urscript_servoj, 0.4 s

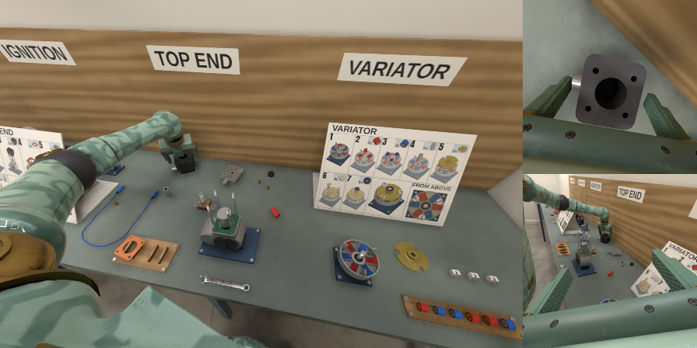R joints 11 38 30 131 -89 97 -86, 353 -235 352, 25 96 -12, 91 -19 36, 110. L joints 61 60 -56 62 83 -81 -111, 553 590 64, 24 24 -94, 70 -71 0, 100. Torso joints 320. Base. Camera 147 35 559, 65 30 -70, 43 -90 0
servoj([0.1893, 0.6636, 0.5149, 2.2825, -1.5459, 1.6853, -1.5017]) # right
rq_move(0) # right
servoj([1.0585, 1.0444, -0.9728, 1.0768, 1.4454, -1.4169, -1.9374]) # left
rq_move(24) # left
set_torso([0.320])
set_base([0.000, 0.000, 0.0000])

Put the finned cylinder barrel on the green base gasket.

servoj([0.1898, 0.6635, 0.5137, 2.2816, -1.5461, 1.6851, -1.5022]) # right
servoj([1.0564, 1.0122, -0.9730, 1.0157, 1.4263, -1.3835, -1.9690]) # left
set_base([0.000, 0.000, -0.0001])
